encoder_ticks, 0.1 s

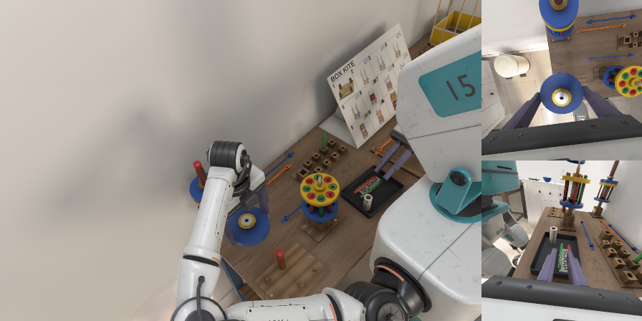R joints 83 75 -122 95 -15 57 -120, 369 -231 798, 0 90 -44, 100 0 0, 26. L joints 128 59 -103 110 -65 102 57, 388 281 1037, 0 0 -100, 11 -99 0, 105. Torso joints 297. Base. Camera -44 459 1806, 60 -28 -75, -59 -79 -17
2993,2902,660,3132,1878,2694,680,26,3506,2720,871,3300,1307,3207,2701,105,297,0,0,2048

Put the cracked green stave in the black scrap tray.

2993,2902,660,3132,1877,2693,681,26,3506,2720,872,3300,1307,3207,2702,95,297,0,0,2048
